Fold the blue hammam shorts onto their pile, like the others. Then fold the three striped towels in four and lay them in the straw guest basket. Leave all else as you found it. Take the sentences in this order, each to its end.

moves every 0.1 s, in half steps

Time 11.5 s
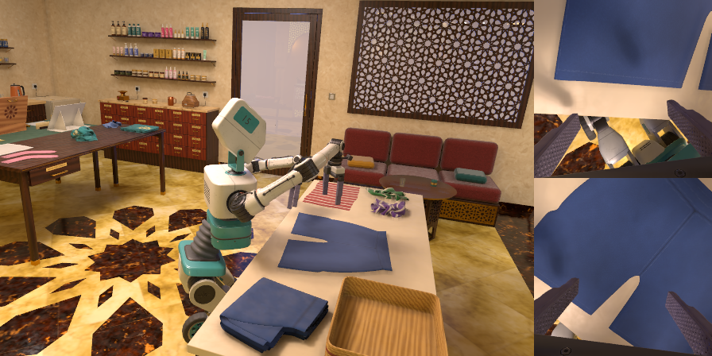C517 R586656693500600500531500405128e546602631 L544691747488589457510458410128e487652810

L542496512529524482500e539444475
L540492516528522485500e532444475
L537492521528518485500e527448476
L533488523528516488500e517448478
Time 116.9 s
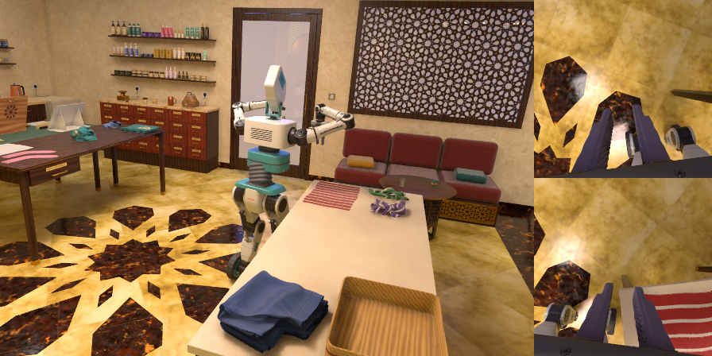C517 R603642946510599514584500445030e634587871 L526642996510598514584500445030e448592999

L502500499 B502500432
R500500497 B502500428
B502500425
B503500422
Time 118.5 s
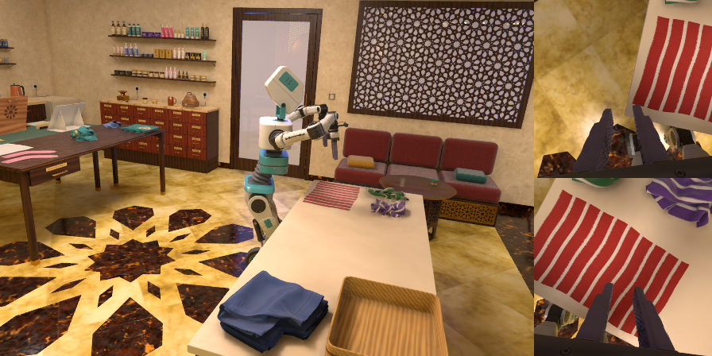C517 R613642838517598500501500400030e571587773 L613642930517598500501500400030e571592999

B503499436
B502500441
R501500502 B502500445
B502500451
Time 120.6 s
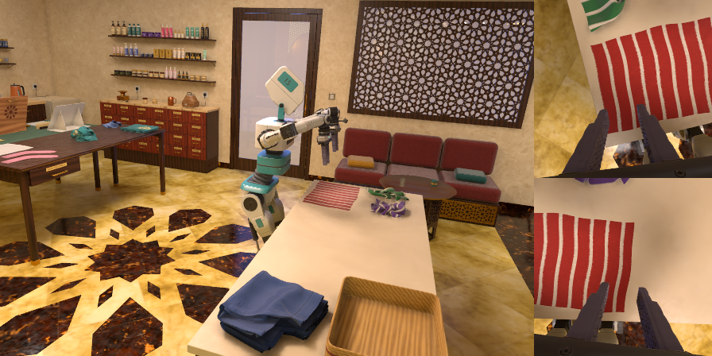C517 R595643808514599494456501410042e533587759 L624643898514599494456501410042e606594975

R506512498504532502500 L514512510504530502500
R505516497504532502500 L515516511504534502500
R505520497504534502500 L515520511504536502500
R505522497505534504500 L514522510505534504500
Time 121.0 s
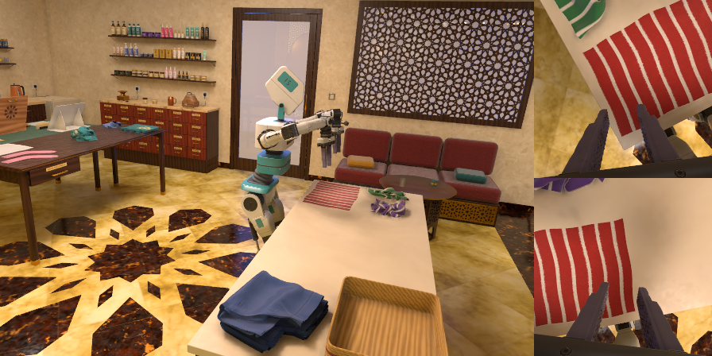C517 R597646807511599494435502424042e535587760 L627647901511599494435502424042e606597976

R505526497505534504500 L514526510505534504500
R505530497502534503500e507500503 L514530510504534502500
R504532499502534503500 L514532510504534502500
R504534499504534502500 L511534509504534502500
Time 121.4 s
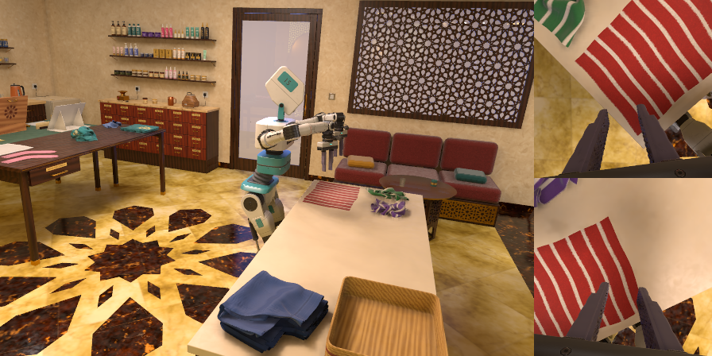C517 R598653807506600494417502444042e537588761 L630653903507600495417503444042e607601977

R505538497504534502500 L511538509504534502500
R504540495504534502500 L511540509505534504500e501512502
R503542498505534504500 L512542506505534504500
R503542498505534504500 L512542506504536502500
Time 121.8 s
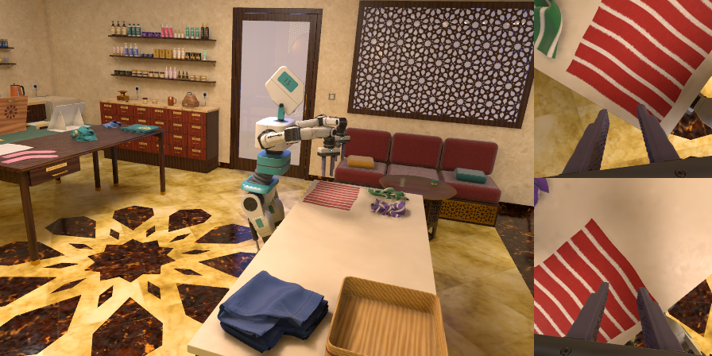C517 R598662806503600497406501467042e539592760 L633662904503600497406502467042e607605977

R503544498504534502500 L512544506504536502500
R504546499504534502500 L510546507504534502500
R503548498504534502500 L509548506504534502500
R505550497504534502500e503512498 L509550506504534502500
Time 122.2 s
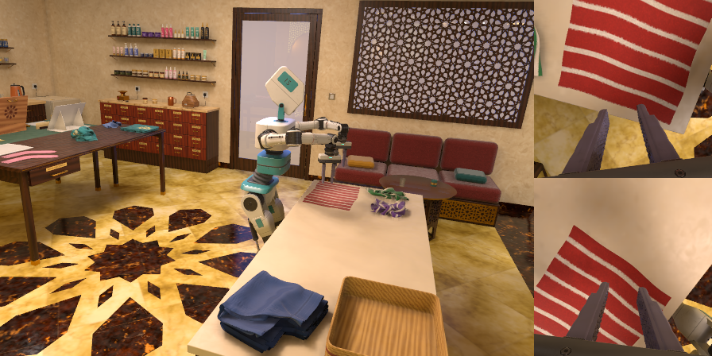C517 R599672806500600499400500493042e540596760 L635672906500600500400500493042e608609976

R505556497503536500500 L511556505501534502500
R505562497500534500500 L510562503500534500500
R502570496500532500500 L510570503500532500500
R502572496500530500500 L508572501500530500500e500524500
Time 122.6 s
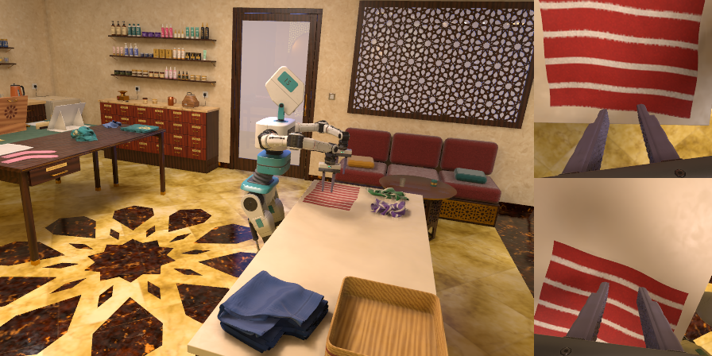C517 R600687805499600500402499518042e543600760 L637687907499600500402499518042e609615976

R502562496500524500500 L506562501500524500500e500520497
R502548496502518499500 L504550502500518500500e500518497
R500534497500512497500 L503534500499512498500
R500522497499508498500 L500520500499508498500
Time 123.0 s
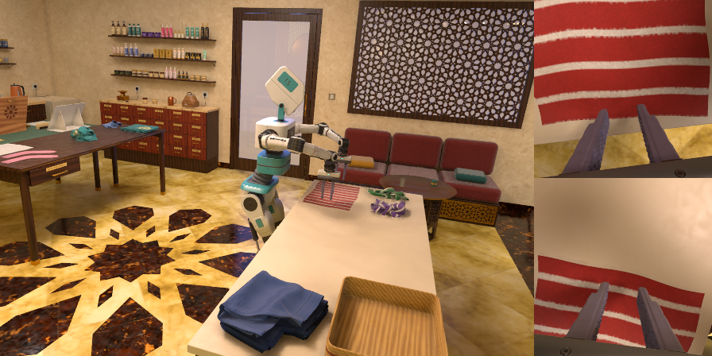C517 R600696804500600500405500530042e544605760 L638696907499600500405500530042e609619975

L502506499
R500502500
L500500500
hold
hold
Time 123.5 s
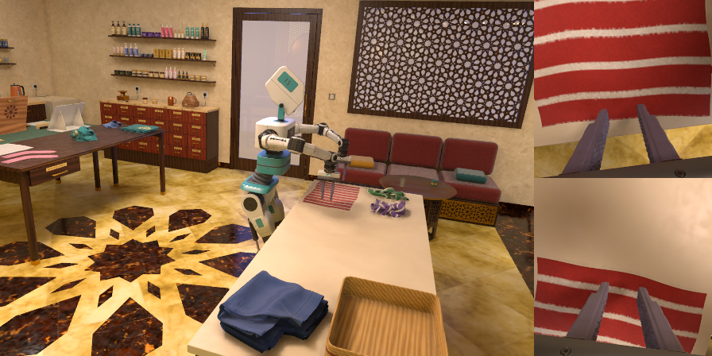C517 R600697804500600500405500531042e544605760 L638697907500600500405500531042e609620975

R500504500 L500504500
R500510500 L500510500
R500518500 L500518500
R500522500 L500522500
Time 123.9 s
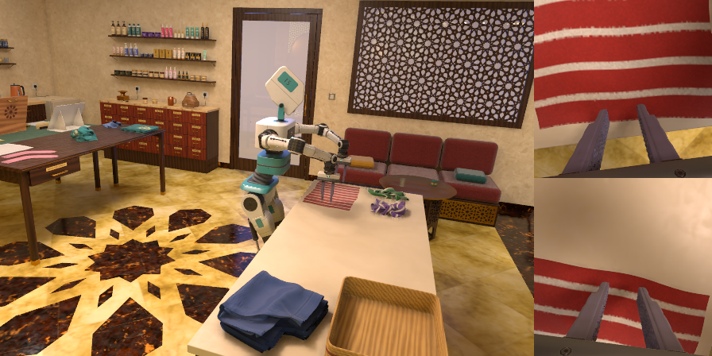C517 R600700804500600500405500531042e545606760 L638700907500600500405500531042e609620975

R500524500 L500524500
R500524500 L500524500
R501524502 L500524500
R501522502 L500524500
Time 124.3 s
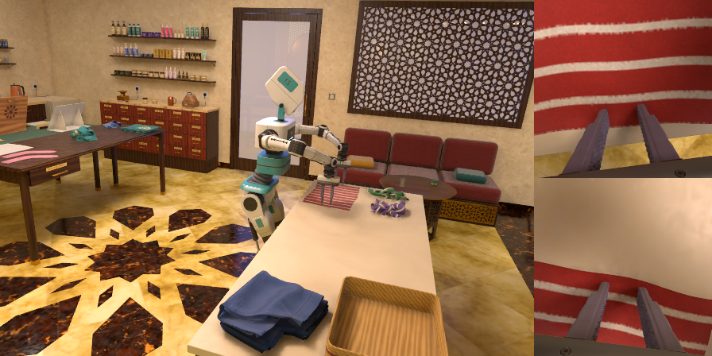C517 R600704804500600500405500532042e546609761 L638704907500600500405500531042e609623975

R500518500 L500518500
R500512500 L500512500
R500506500 L500506500
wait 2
R500506500500500500497 L500506500500500500497
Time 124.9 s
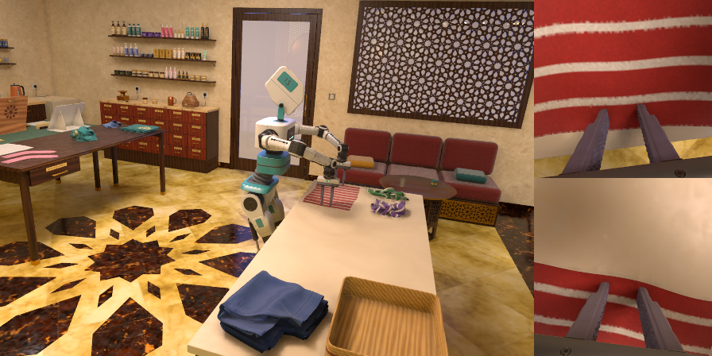C517 R600707804500600500405500531042e546610761 L638707907500600500405500531042e609624974

L500506500500500500496
L500506500500500500508
R500506500500500500508
R500506500500500500497 L501506502500500500497
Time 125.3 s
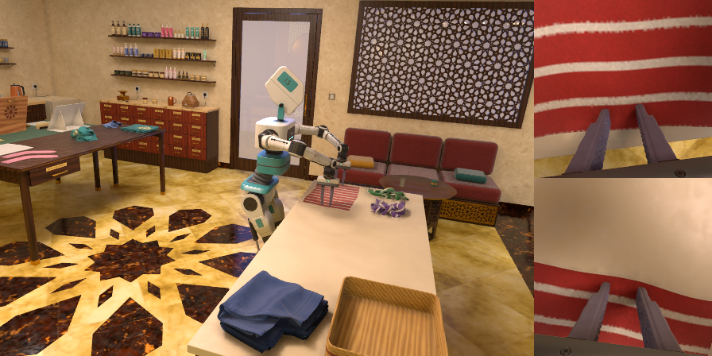C517 R600707804500600499405500531039e547610761 L638707907500600500405500531038e609624974

hold
hold
R500506500500500500496
hold
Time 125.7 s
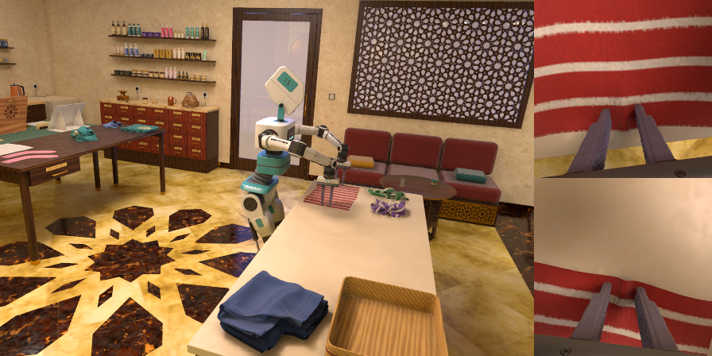C517 R600707804500600499405500531035e547610761 L638707907500600500405500531036e609624974

R500506500502500499497 L500506500500500500497
hold
R502506499501500502497 L500506500500500500497
hold
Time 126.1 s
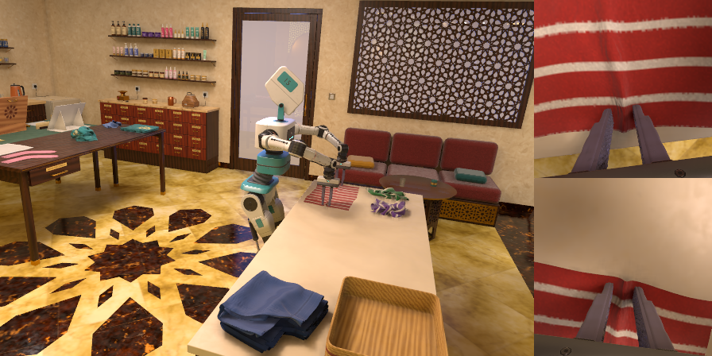C517 R600707804500600500405500531030e546610761 L638707907500600500405500531030e609624974

R502506499500500500497 L498506501500500500497
hold
R499506498500500500497 L500506500500500500497
hold
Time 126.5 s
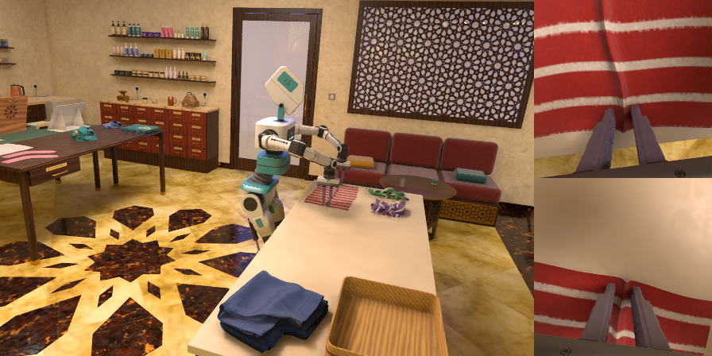C517 R601707804500600500405500531024e546610761 L638707907501600500405501531024e609624974

R499506498500500500497 L501506502501500502497
hold
R499506498500500500497 L500506500500500500497
hold
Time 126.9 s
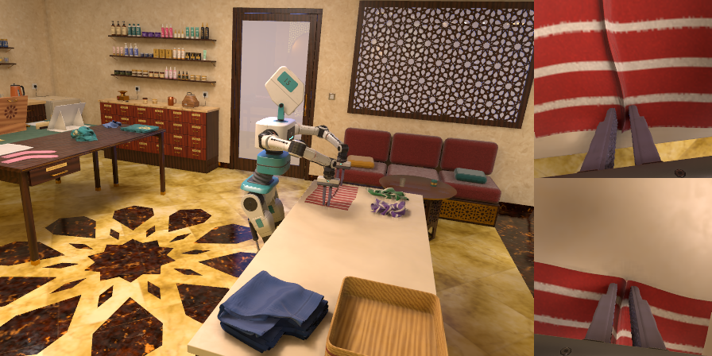C517 R600707804500600500405500531019e546610761 L638707907500600500405500531019e609624974

R499506498500500500497 L498506501500500500497
hold
R500506500501500502497 L498506501500500500497
hold
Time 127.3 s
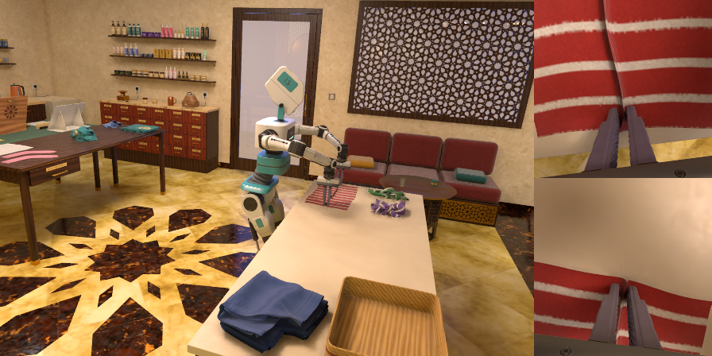C517 R600707804500600500405500531013e546610761 L638707907501600500405501531013e609624974

R500506500500500500497 L500506500498500501497
hold
R499506498500500500497 L501506502501500502497
hold
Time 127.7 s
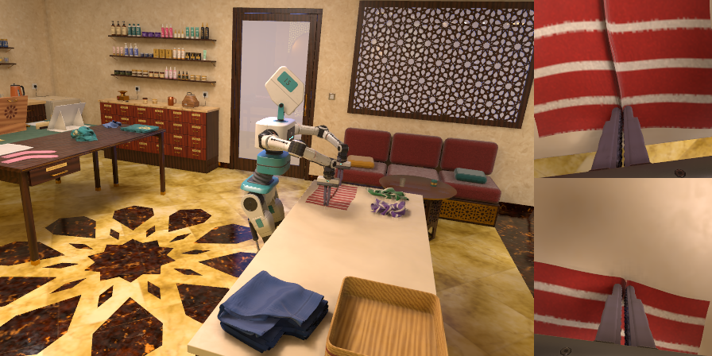C517 R600707804500600500405500531005e546610761 L638707907500600500405500531004e609624974

R499506498500500500497 L500506500500500500497
hold
hold
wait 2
R500506500500500503508 L498506501500500500508
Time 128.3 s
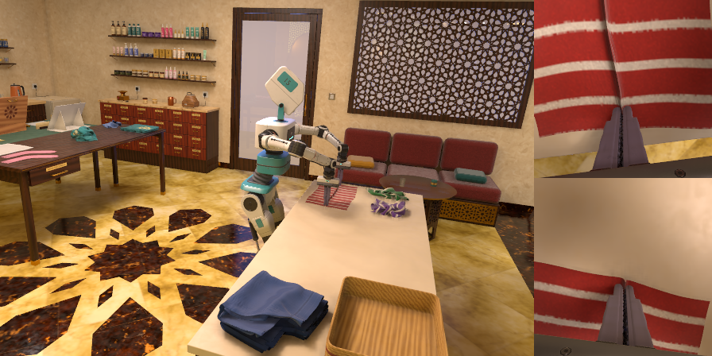C517 R600707804501600500405500531002e546610761 L638707907500600500405500531003e609624974

hold
R500506500500500500500
hold
hold
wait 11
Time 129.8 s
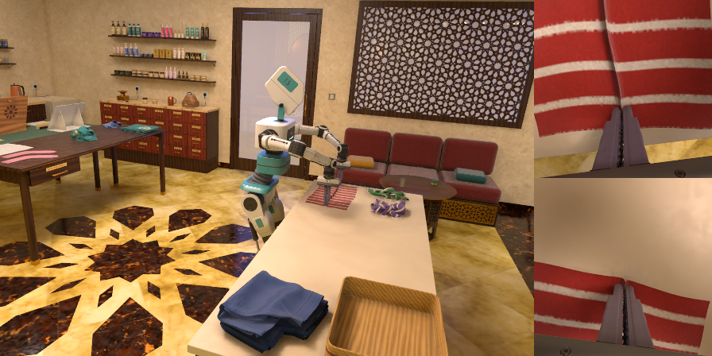C517 R600707804500600500405500531003e546610761 L638707907501600500405501531003e609624974

R499506498500500500504 L500506500501500502504
hold
hold
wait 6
R500500500e500494500 L501500502
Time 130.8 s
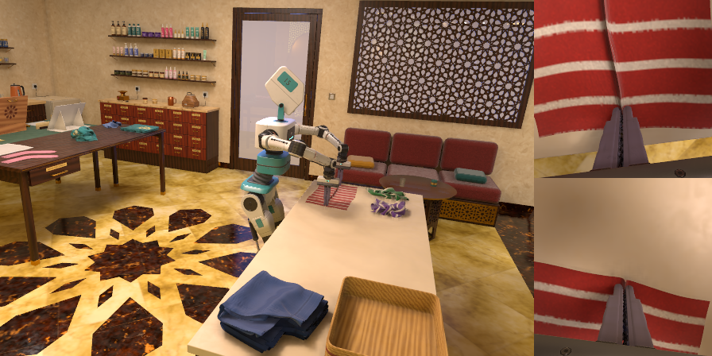C517 R600707804500600500405500531003e546610761 L638707907500600500405500531003e609624974

R500494500e501490502 L501494502
R502480499 L500480500
R499464498 L500464500
R499452498 L501452502
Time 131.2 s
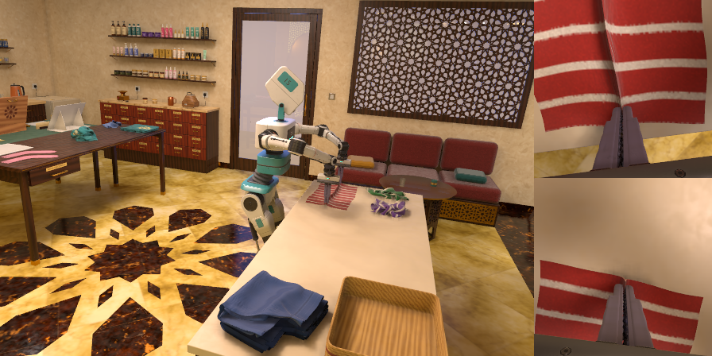C517 R600701804500600500405500531003e545608761 L638701907500600500405500531003e609622974

R503446498 L503446500
R506444498500500500500 L504444499499500498500e501472502
R505444497499500498500 L506444498e499470506
R508440497499500496500 L508440497499500496500
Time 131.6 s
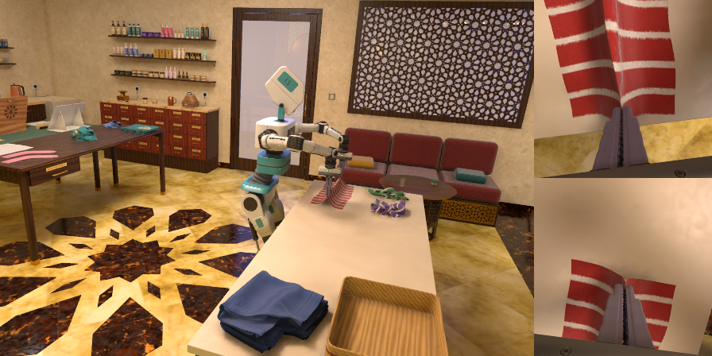C517 R601690804501600500405501531003e543603760 L639690906501600499405501531003e609617976

R512438496498500494500 L512436496498500494500
R515438494497500492500 L517438496497500492500
R519442492497500492500e492470503 L518442495497500492500
R523452491497500492500 L521452492499500491500
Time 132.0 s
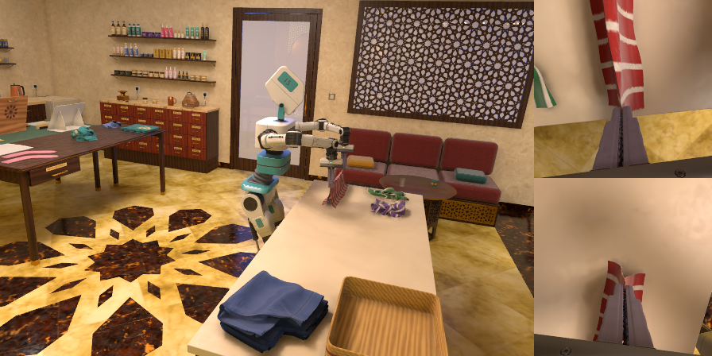C517 R605677803507600498405507531003e540597760 L642677905506600497405507531003e608612976

R526462492496500491500 L526464492499500491500
R532474490495500486500 L535474490495500486500
R540482487493500483500 L542480487493500480500
R549486483492500479500 L547486484492500479500
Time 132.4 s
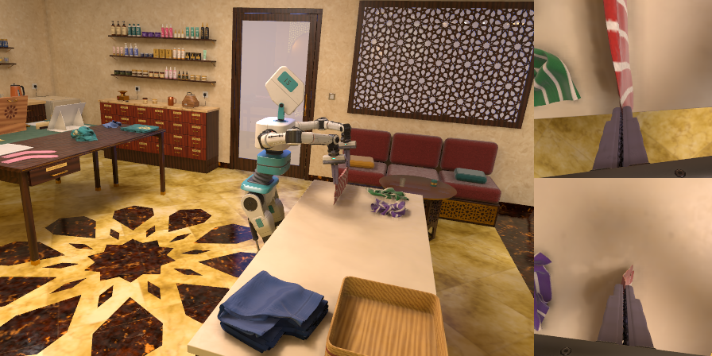C517 R613670800518598494407519531003e540594760 L651670902518598493407520530003e608610976

R555488481492500479500 L553490482493500480500
R553492482495500482500 L553492482495500482500e505496489
R546496485494500485500 L546494485496500483500e503494493
R532498490496500488500 L535496490496500488500
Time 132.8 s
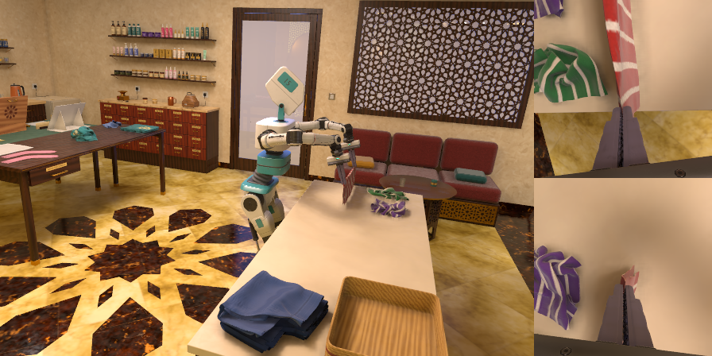C517 R623668796529595490410531529003e541595761 L660668899529595490410531529003e609609974

R520498493 L521500495498500494500
R509500496
R502500499499500498500 L502500499499500498500
R500500500 L500500500
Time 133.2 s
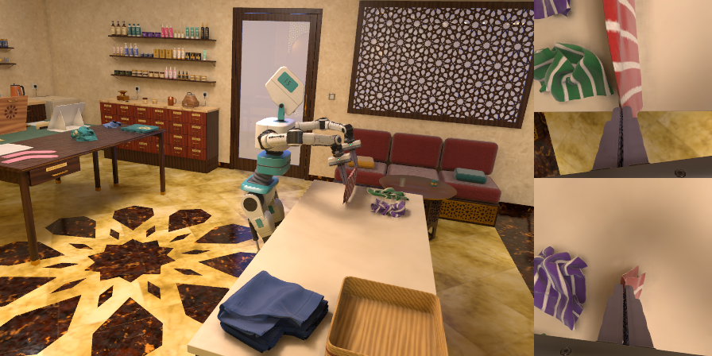C517 R625668795532594489411534529003e542595761 L663668898532594489411534529003e609609974

hold
hold
hold
hold
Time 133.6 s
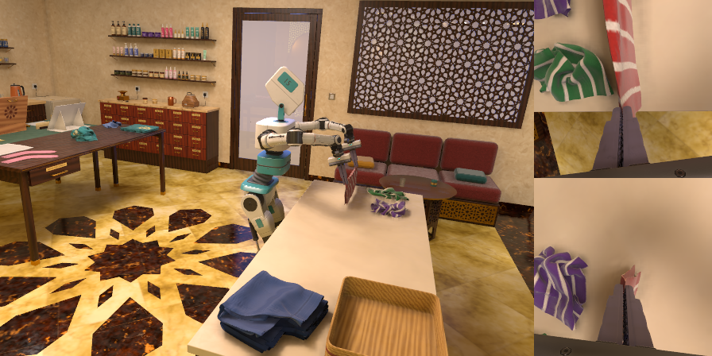C517 R625668795532594489411534529003e542595761 L663668898532594488411534529003e609610974

hold
hold
hold
hold
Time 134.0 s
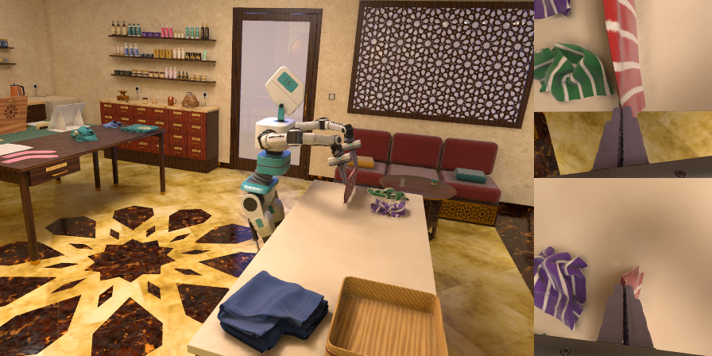C517 R625668795532594489411534529003e542595761 L663668898532594489411534529003e609610974

hold
hold
hold
hold
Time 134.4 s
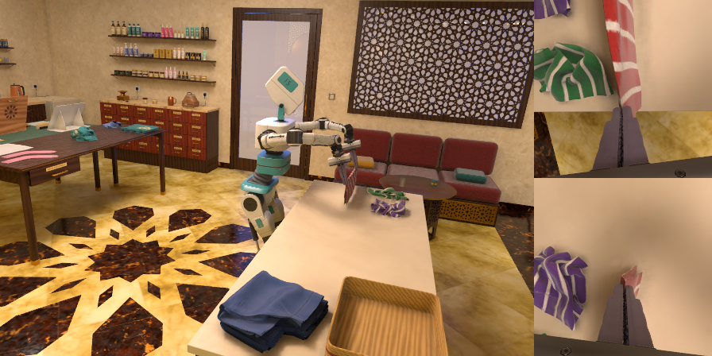C517 R625668795532594489411534529003e542595761 L663668898532594489411534529003e609610974

hold
hold
hold
hold
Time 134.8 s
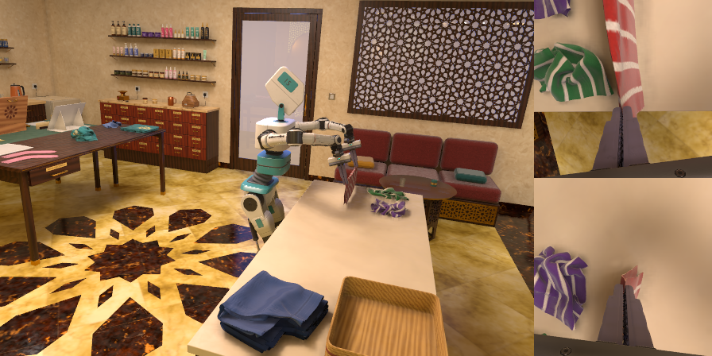C517 R625668795532594489411534529003e542595761 L663668898532594489411534529003e609610974

hold
hold
hold
hold
R503502498 L504500499
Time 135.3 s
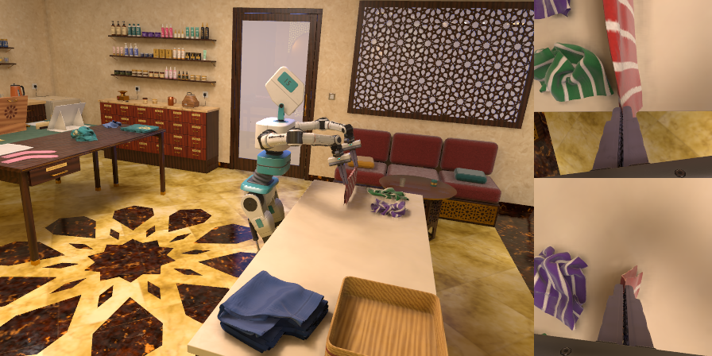C517 R625668795532594489411534529003e542595761 L663668898532594488411534529003e609610974

R508502497e505494504 L508502497
R512504496499500498500 L512506496500500497500
R518506495 L518508495
R521510492498500497500 L521508492499500496500
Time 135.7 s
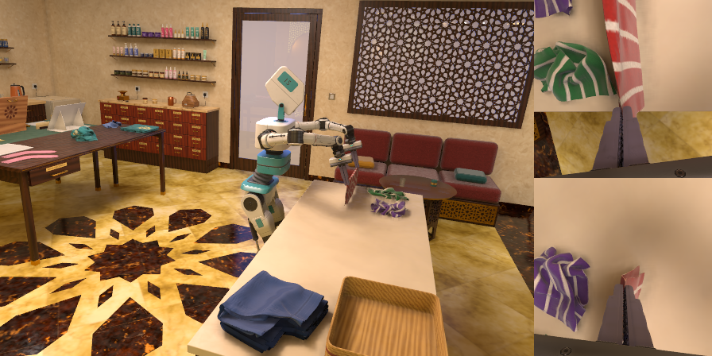C517 R627669795533594489411535529003e543595762 L665669898533594489411535529003e610610972

R523510491 L524510493
R515512494499500496500 L515514497499500496500
R504516499499500496500 L504516499498500494500
R490516502498500494500 L490514502498500494500
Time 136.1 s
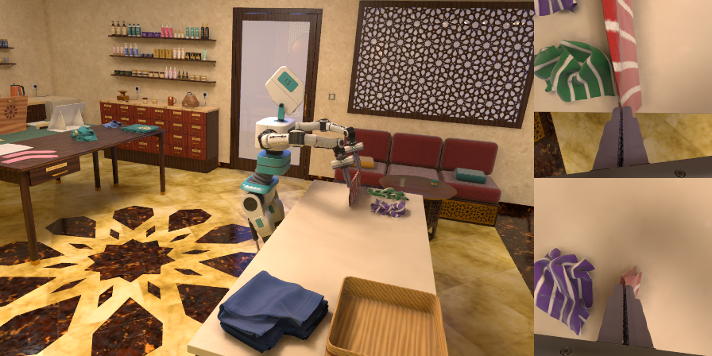C517 R631672793535593488412537529003e545597762 L669672896536592488412538529003e611612971

R477514506498500494500 L479514508498500497500
R468514510498500494500 L468514510498500497500
R462516512 L462516512498500494500
R460516513498500497500 L462516515
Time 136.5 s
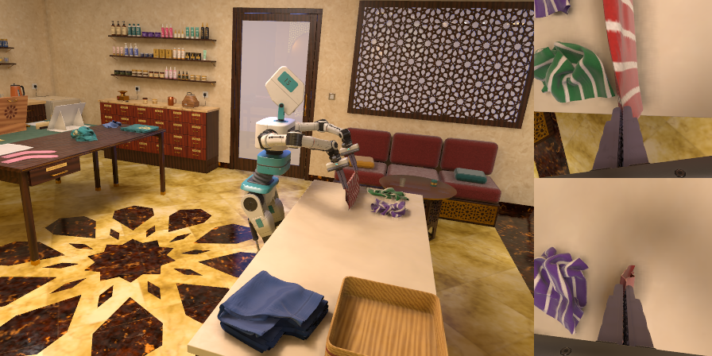C517 R626675795539591486413541528003e541598759 L664675898539591486413541528003e608613977

R462518512498500494500 L463518514499500496500
R466518511498500494500 L466520511498500494500
R470520509498500494500 L470520509498500494500
R473522510498500494500e492506496 L473520510498500494500
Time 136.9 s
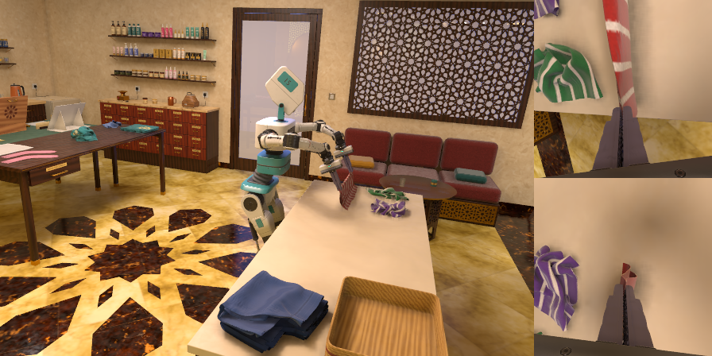C517 R617679798543589485416546527003e537600757 L655679901543589485416546528003e605616983

R474524508498500494500 L474522508497500492500
R474522508497500492500 L474524508497500492500
R474524508497500492500 L475524510497500492500
R476524507497500492500 L476526507497500492500
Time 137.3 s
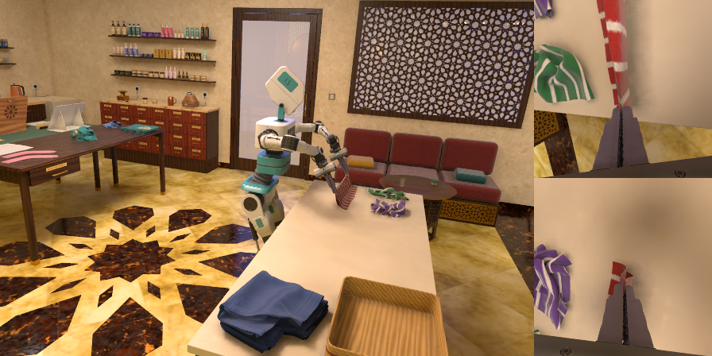C517 R612685800548586483418551526003e535603756 L650685903548586483418551527003e601618987

R476526507497500492500 L477526509497500492500
R476526507497500492500 L476526507498500494500
R476526507497500492500 L476526507498500494500
R477526506497500492500 L477526509497500492500
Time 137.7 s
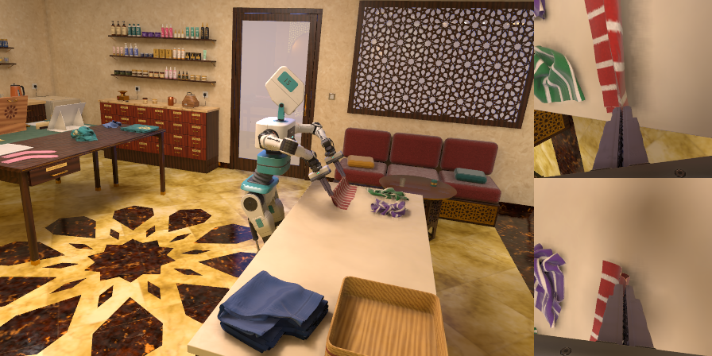C517 R606690802553583481421556525003e534607755 L644690904553583482421556525003e599622990

R477526506497500492500 L477526509497500492500
R477526509497500492500 L479526508499500491500
R479528508497502492500e507522500 L479526508499500491500
R477528506498500494500e507520503 L479528508497500492500e490512507
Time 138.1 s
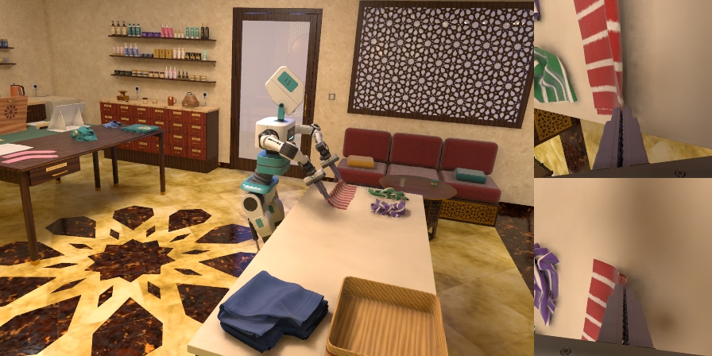C517 R602696804558579479425562524003e535613755 L640696906558579480425562524003e596626993

R479524508498500494500 L479526508498500494500
R482522505498500494500 L482522505498500494500
R484522509498500494500e513514505 L483520507498500494500
R488518521502498496500e558462530 L486516505e495508506
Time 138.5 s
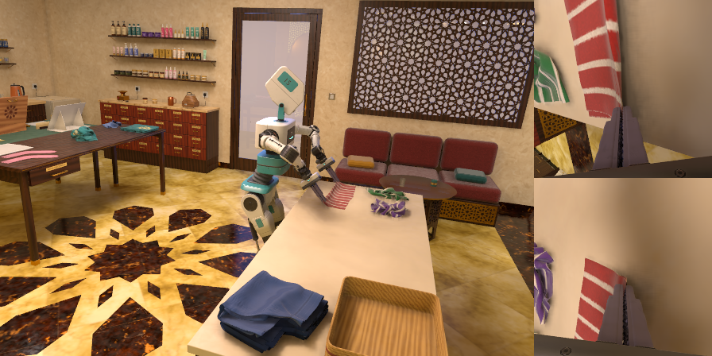C517 R597701805562576479428565523003e536617755 L635701908562576479428565523003e594628994

R490510507500500497500e589408557 L491512504498500497500e495508503
R493504490496502501500e565424550 L494508502499500498500
Re526468523 L496504501
hold
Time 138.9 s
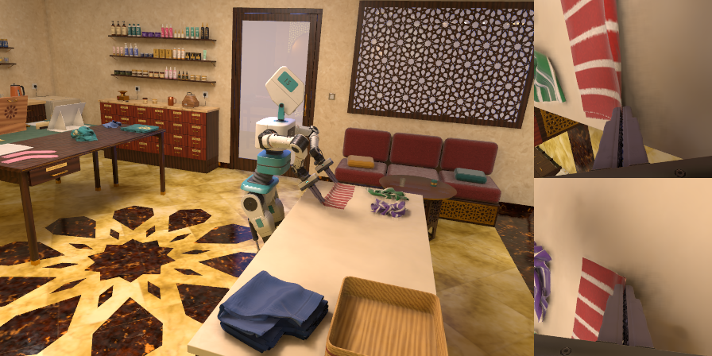C517 R596703806562575478429566522003e549604764 L634703908563575478429567523003e593630995

R499502498500502500500
hold
hold
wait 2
R500500500500500500516 L500500500499500498516
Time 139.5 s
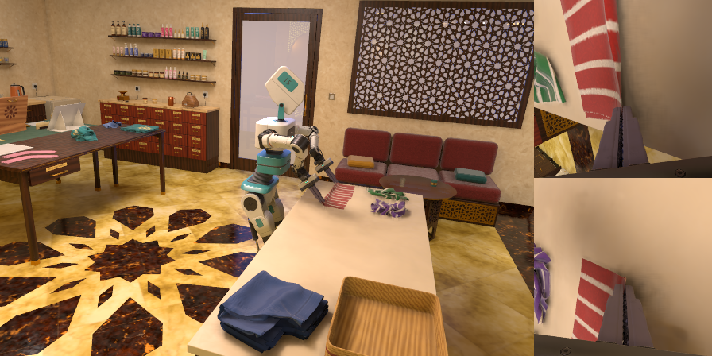C517 R596703806562575477429566523003e549604764 L634703908563575478429567523003e593629995

hold
hold
hold
hold
